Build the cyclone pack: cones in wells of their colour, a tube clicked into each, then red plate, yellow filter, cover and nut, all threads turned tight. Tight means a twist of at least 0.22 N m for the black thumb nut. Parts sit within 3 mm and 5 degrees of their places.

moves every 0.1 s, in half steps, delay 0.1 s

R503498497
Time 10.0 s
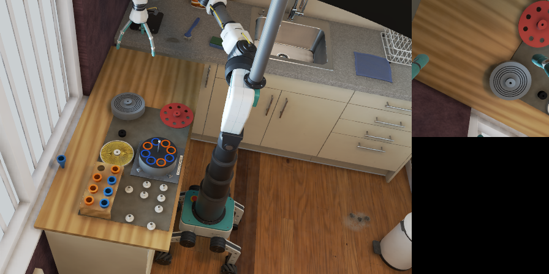C550 R464825650500600500487500401175t500404700i583548700m417548700e542771688

B500503501
B499511503
B497522506
R500494487 B496534509
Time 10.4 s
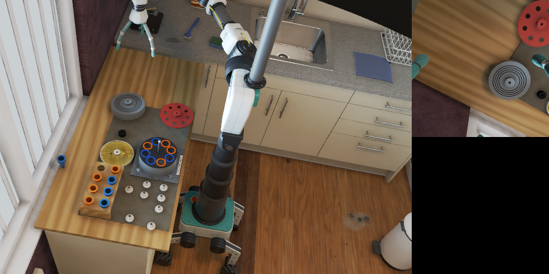C550 R464826647500600499488499401175t500404700i583548700m417548700e541771684

B495544512
B494553514
B493560516
B492565518
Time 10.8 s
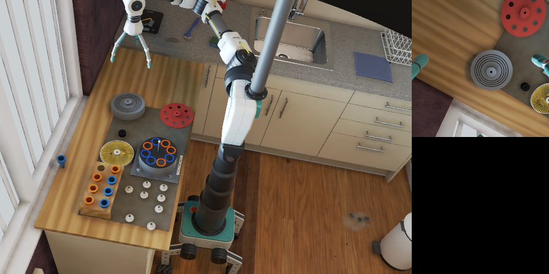C550 R460825620500600500492500400175t500404700i583548700m417548700e534770661

B491568519
B491569520
B491570520
B491568520
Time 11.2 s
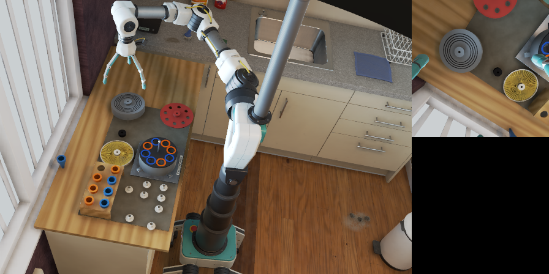C550 R456825584500600500497500400175t500404700i583548700m417548700e529771630

B492565518
B493559517
B494552514
B494543512
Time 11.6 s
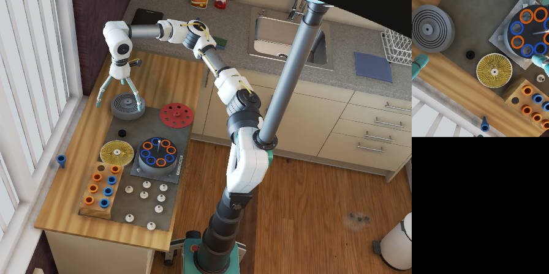C550 R455825553500600500502500400175t500404700i583548700m417548700e526771603

B496534509
B497523507
B499511504
hold
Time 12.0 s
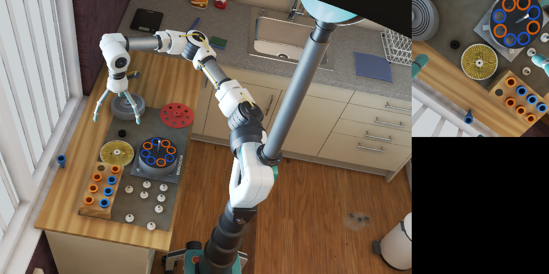C550 R455825540500600500504500400175t500404700i583548700m417548700e526771592

hold
hold
hold
hold
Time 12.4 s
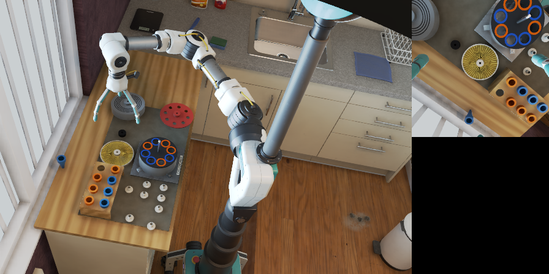C550 R455825543500600499504499400175t500404700i583548700m417548700e525771593

hold
hold
hold
hold
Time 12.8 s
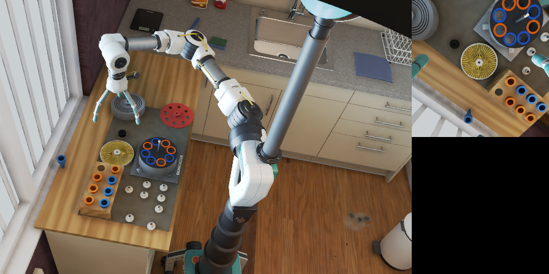C550 R455825541500600500504500400175t500404700i583548700m417548700e525771592

hold
R489508494t500504500i497498500m503498500
R473522486t500509500i492495500m508495500
R449540477500498500500t500512500i490494500m510494500
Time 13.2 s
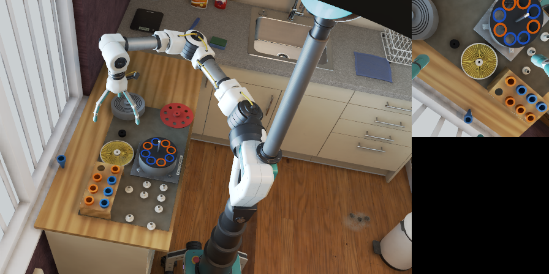C550 R453826541500600500504500400170t500409700i579546700m421546700e524771591

R426556468502496501500t500511500i490495500m510495500
R411570463502494501500t500511500i490495500m510495500
R402578459501494503500t500511500i490495500m510495500
R396582457499494502500t500511500i491494500m509494500
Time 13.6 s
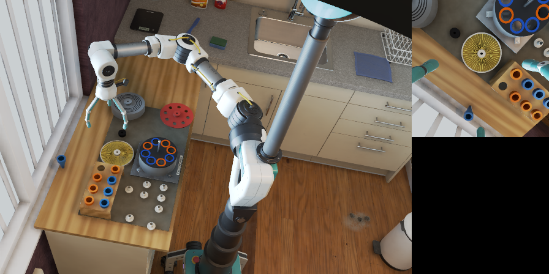C550 R441835536501600500507500400139t500424700i566538700m434538700e514773584

R393584456499494502500t500511500i491494500m509494500
R393586456499494502500t500511500i491494500m509494500
R393586454501494503500t500511500i490495500m510495500
R393586454501494503500t500511500i490495500m510495500
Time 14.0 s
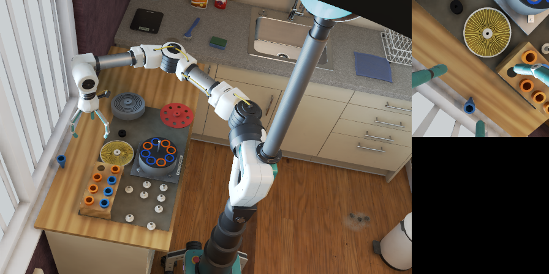C550 R425849530501600500510500400111t500439700i554531700m446531700e502778573

R395584455501494503500t500511500i490495500m510494500
R398580458501494503500t500511500i490494500m510494500
R406576461501494503500t500512500i490494500m510494500
R419566466501494503500t500512500i490494500m510494500
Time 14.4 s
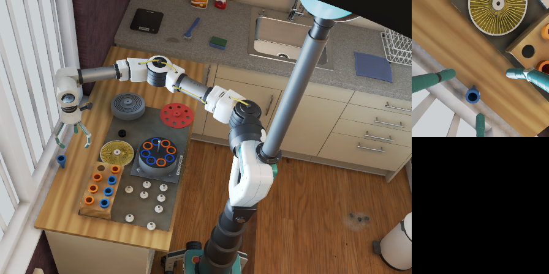C550 R408861524501600500513500401082t500453700i541524700m458524700e491784556

R432554470t500512500i490494500m510494500
R449540477t500511500i490494500m511494500
R463526484t500506500i495497500m505497500
R480516490t500503500i495497500m504498500
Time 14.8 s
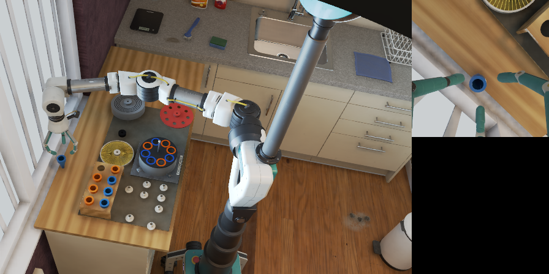C550 R399869520501600500515500401055t500467700i530517700m470517700e485789542

Rt500507498i492495498m508495498
Rt500501500i498499500m502499500
Rt500501500i499499500m502499500
Rm499501501
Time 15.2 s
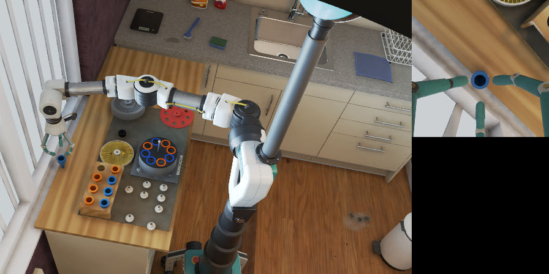C550 R397870519500600500515500401047t500470699i526515699m474515700e485790540

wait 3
R505496498
R506494496
R508492495
hold
hold
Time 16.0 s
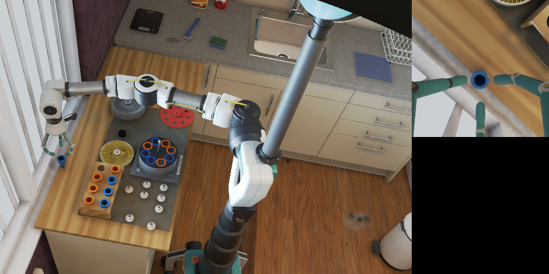C550 R398870519500600500515500401047t500470699i526515699m474515700e485789540

hold
hold
R500520496
R495544496
R496564494
